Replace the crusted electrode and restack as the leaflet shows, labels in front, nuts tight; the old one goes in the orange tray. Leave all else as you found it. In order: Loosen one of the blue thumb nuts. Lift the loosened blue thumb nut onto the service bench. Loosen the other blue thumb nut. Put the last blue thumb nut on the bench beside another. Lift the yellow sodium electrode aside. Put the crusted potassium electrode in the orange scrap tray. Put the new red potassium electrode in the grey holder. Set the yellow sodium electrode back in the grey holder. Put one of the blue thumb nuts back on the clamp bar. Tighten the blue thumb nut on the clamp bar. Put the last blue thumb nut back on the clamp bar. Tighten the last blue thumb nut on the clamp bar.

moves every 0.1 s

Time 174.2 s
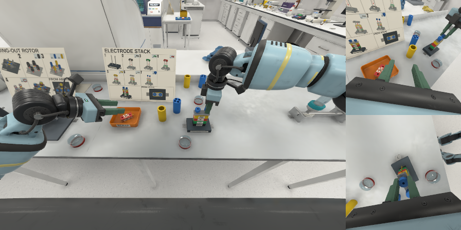C549 R541592340500600500473500404022e602531293 L449581334559557557570500428048e373585250 E500549

hold
hold
hold
R500500500500498500500
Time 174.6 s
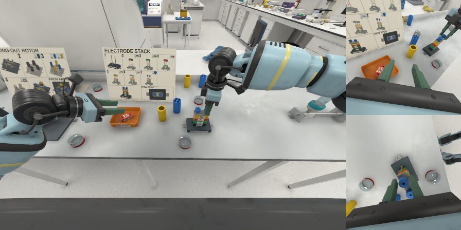C549 R541592340500600499474499404032e602531293 L449581334559557557570500428048e373585250 E500549

R500499500500493500500
R500499500500485500500
R500499500500469500500
R500500500500455500500
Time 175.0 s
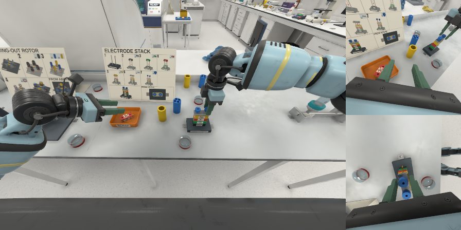C549 R541592340500600499508499400032e602532293 L449581334559557557570500428048e373585250 E500549

R500500500500449501500e501502500
R500500500500448501500
R500500500500448500500
R499500500500447500500
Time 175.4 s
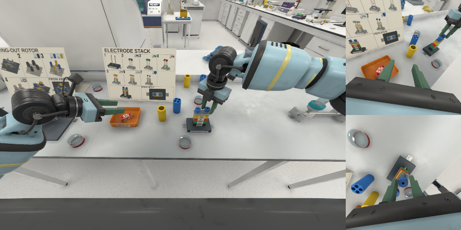C549 R541592340500600499576500435032e602533293 L449580334559557557570500428048e373585250 E500549

R499501500500448500500
R500500500500448500500e500500500
R500500500500448500500
R500500500500448501500
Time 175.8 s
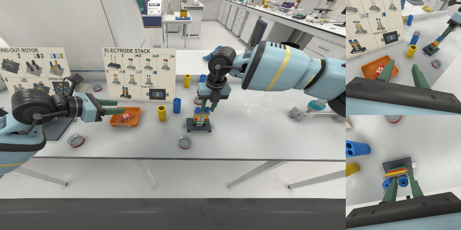C549 R541592340500600499600500509032e602534294 L449580334559557557570500428048e373585250 E500549

R500500500499447501500
R500500501500448500500
R500500500500448500500
R500500499500448500500e500500500
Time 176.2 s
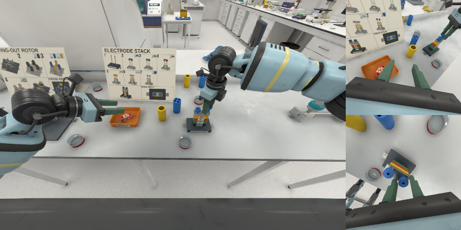C549 R541592340500600499564501577032e602535294 L449580334559557557570500428048e373585250 E500549

R500500500500448501500
R500500500500448501500
R500501500499448500500
R500500501500447500500
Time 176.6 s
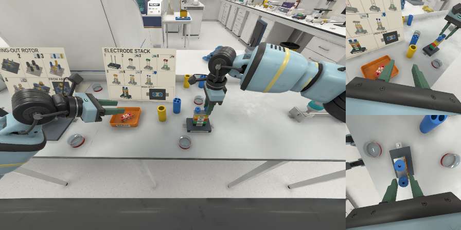C549 R541592340500600499491501600032e602536294 L449580334559557557570500428048e373585250 E500549

R500500500500447501500e500499500
R500500500500448501500
R500500500500448500500
R500501500500448500500
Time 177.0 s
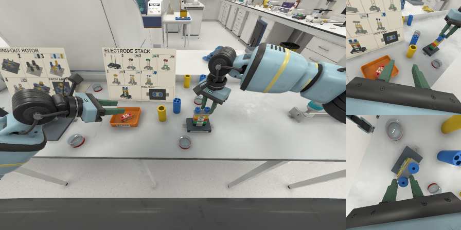C549 R541592340500600499423500563032e602537294 L449581334559557557570500428048e373585250 E500549

R500500500500448500500
R500500500500448500500
R500500500499447500500
R500500500499449500500e500500500
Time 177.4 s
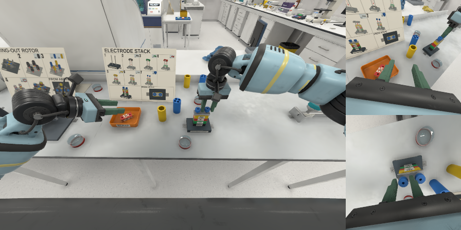C549 R541592340500600499400500490032e602538294 L449580334559557557570500428048e373585250 E500549

R500500500500456501500
R500500500500466501500
R500500500500481500500
R500500500
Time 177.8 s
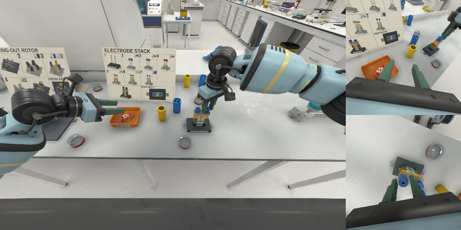C549 R541592340500600499413499451032e602538294 L449580334559557557570500428048e373585250 E500549

R500500500500499500500
R500500500500500500468
hold
hold
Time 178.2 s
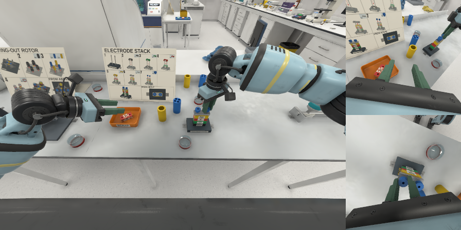C549 R541592340500600499413499450022e602538294 L449580334559557557570500428048e373585250 E500549

hold
R500500500500504500500
R500500500500523500500
R500500500500543499500e499495500
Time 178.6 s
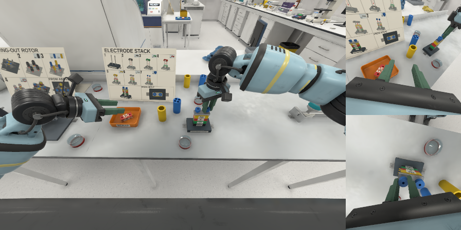C549 R541592340499600499404499472022e602538294 L449580334559557557570500428048e373585250 E500549

R500500500500553499500
R500500500500555499500
R500500500500555499500
R500500500500555499500
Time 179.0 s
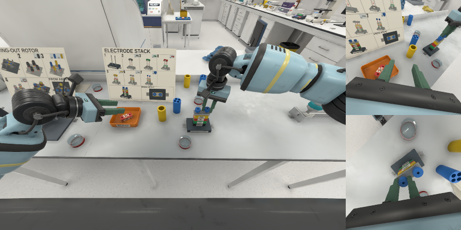C549 R541592340499600499414500552022e602537294 L449580334559557557570500428048e373585250 E500549

R500500500500555499500
R500500500500555499500e498495501
R500500500500555499500
R500500500500555499500
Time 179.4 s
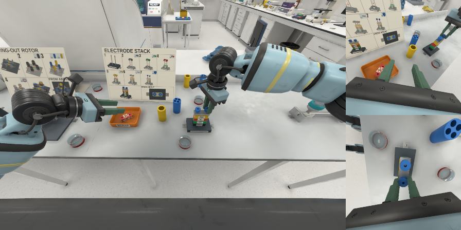C549 R541592340499600500480500598022e602536293 L449580334559557557570500428048e373585250 E500549

R500500500499555499500
R500500500499555499500
R500500500499555499500e497495501
R500500500499555499500
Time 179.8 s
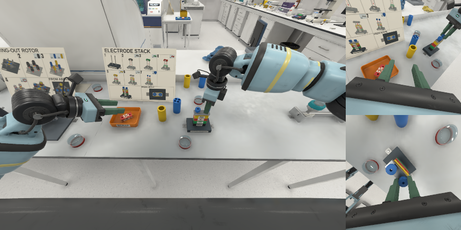C549 R541592340499600500559501581022e602536294 L449580334559557557570500428048e373585250 E500549

R500500500499555499500
R500500500499555499500
R500499500499555499500
R500499501500555499500e499495500
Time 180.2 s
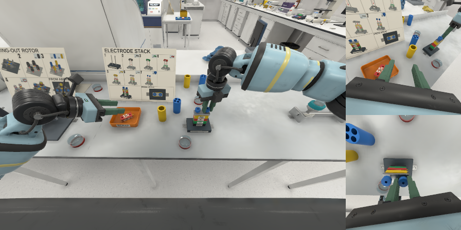C549 R541592340499600499599501511022e602535294 L449581334559557557570500428048e373585250 E500549

R500499501500555499500
R500499501500555499500
R500499501500555499500
R500499501500555499500e498493500
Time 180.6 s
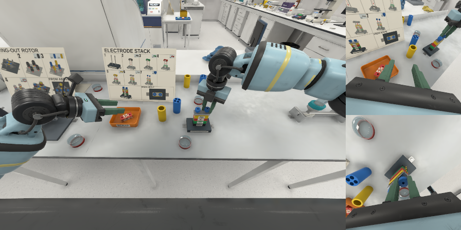C549 R540592340499600500576500435022e602534293 L449580334559557557570500428048e373585250 E500549

R501499501500555499500
R501499500500555499500
R501499500499555499500
R501499500499552499500
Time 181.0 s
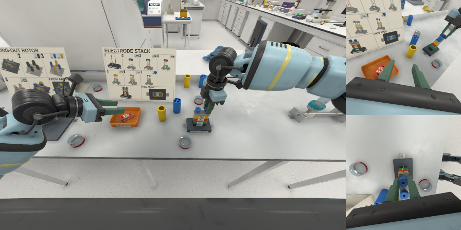C549 R541592340499600500504500400022e602532293 L449580334559557557570500428048e373585250 E500549

R501499500499539499500
R501499500499524499500
R501499500499511499500
hold
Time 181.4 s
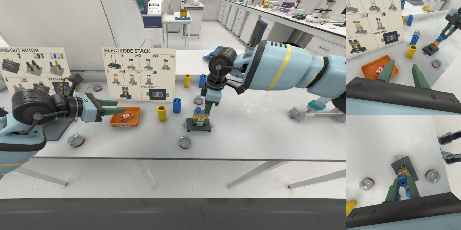C549 R541592340499600500473500404022e602532293 L449580334559557557570500428048e373585250 E500549

hold
R501499500499500499510
hold
hold
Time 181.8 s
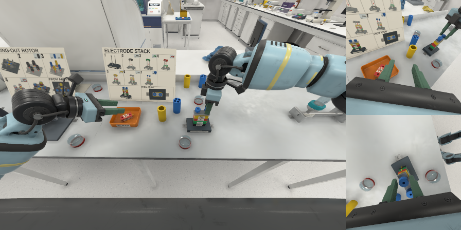C549 R541592340500600499473499404032e602531293 L449580334559557557570500428048e373585250 E500549

hold
R499501500500498500500
R499501500500493500500
R500501500500485500500
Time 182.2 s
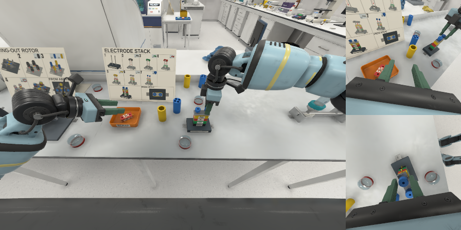C549 R541592340500600499480499402032e601532294 L449581334559557557570500428048e373585250 E500549

R500500500500469500500e500499500
R500500500500455501500
R500500500500449501500
R500500500500448500500
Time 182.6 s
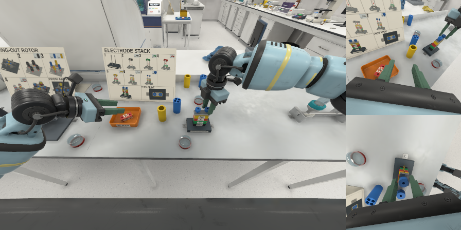C549 R541592340500600499545500411032e602532293 L449580334559557557570500428048e373585250 E500549

R500500500500448500500
R500500500500448500500e500501500
R500500500500448500500
R499500500500447501500
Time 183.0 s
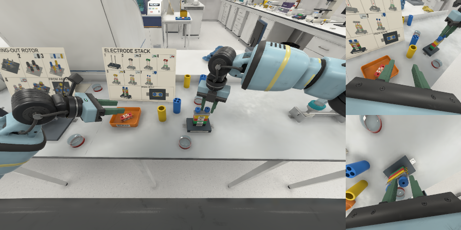C549 R540592340500600499595500469032e602533294 L449580334559557557570500428048e373585250 E500549

R500501500499447501500
R501500500500448500500
R500500500500448500500e500499500
R499500500500448500500
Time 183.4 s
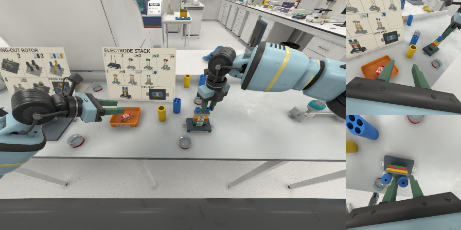C549 R541592340500600499589500546032e602534294 L449580334559557557570500428048e373585250 E500549

R499500500500448501500
R500500500500448501500
R501500500500448500500
R500500500500448500500
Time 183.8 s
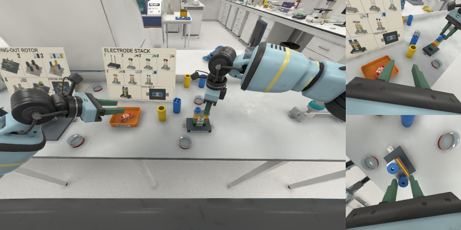C549 R541592340500600500530500595032e602536294 L449580334559557557570500428048e373585250 E500549

R500500500499448500500e499500500
R500500500499448500500
R500500500500448501500
R500501500500447501500
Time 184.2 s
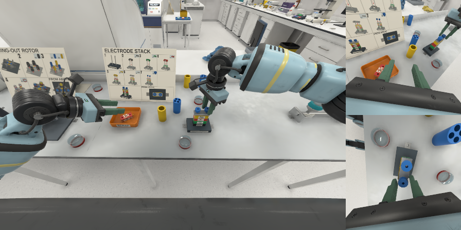C549 R541592340500600499454501589032e602537294 L449581334559557557570500428048e373585250 E500549

R500500500500447501500
R499500500500448500500
R500500500500448500500e500498500
R500500500500448500500
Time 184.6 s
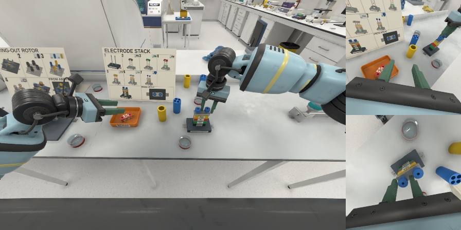C549 R541592340500600499404500530032e602537294 L449580334559557557570500428048e373585250 E500549

R500499500500448500500
R500500500499449500500
R500500500499456500500
R500500500500466501500
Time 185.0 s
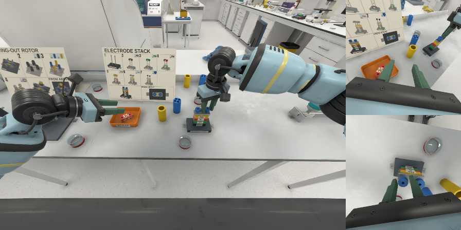C549 R541592340500600499408500461032e602538294 L449580334559557557570500428048e373585250 E500549

R500500500500480501500
hold
hold
R500500500500501499468
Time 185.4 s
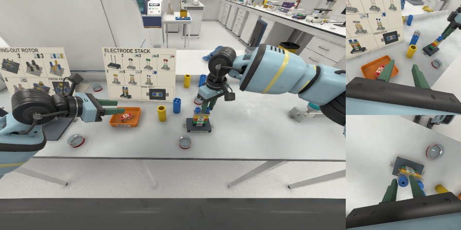C549 R541592340500600499413499451030e602538294 L449580334559557557570500428048e373585250 E500549

hold
R500500500500500500500
hold
R500500500500504500500
R500500500500523500500
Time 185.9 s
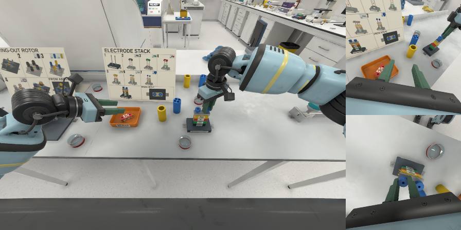C549 R541592340500600499412500453022e602538294 L449580334559557557570500428048e373585250 E500549

R500500500500543500500e500496500
R500500500501553500500
R499500500500555499500
R499500500500555499500
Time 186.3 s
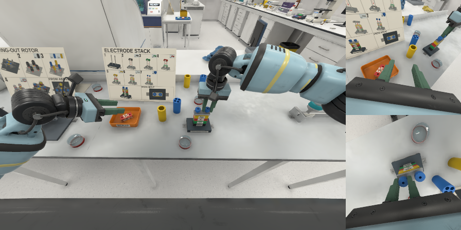C549 R541592340499600499403500524022e602537294 L449580334559557557570500428048e373585250 E500549

R499500500500555499500
R499500500500555499500e499496500
R499500500500555499500
R499500500500555499500
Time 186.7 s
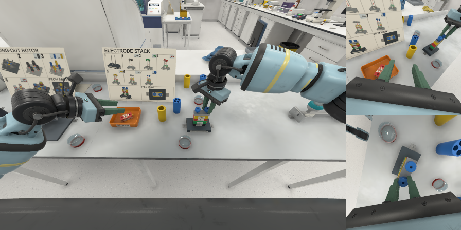C549 R541592340499600499452500588022e602537294 L448580334559557557570500428048e373585250 E500549

R499500500500554498500
R499500500500554498500
R499500500500555499500e498495501
R499500500500555499500
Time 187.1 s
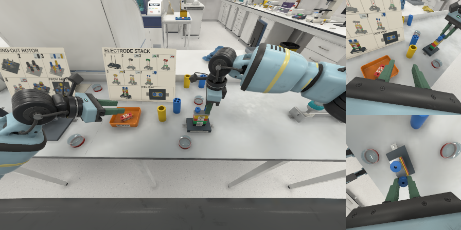C549 R541592340500600499532501595022e602536294 L449580334559557557570500428048e373585250 E500549

R499500501500554499500
R499499501500554499500
R499499501500555499500e498495500
R499499501500555499500
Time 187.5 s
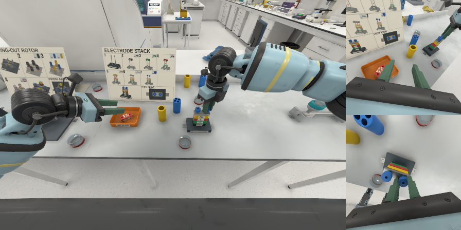C549 R541592340500600499591501541022e602535294 L449580334559557557570500428048e373585250 E500549

R499499501500555499500
R500499501500556499500
R500499501500555499500
R500499501500555499500e499494500
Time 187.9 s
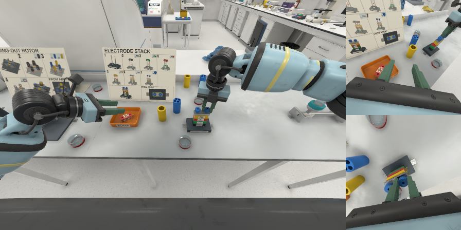C549 R541592340499600499592500461022e602534294 L449581334559557557570500428048e373585250 E500549

R500499501500555499500
R500499501500555499500
R500499501500555498500
R500499501500555498500
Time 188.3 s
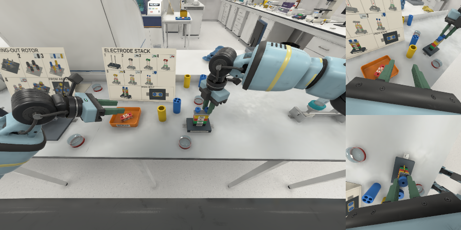C549 R540592340499600500533500406022e602533293 L449580334559557557570500428048e373585250 E500549

R501499501500552499500e498493500
R501499501500539499500
R501499500499523499500
R500499500499511499500
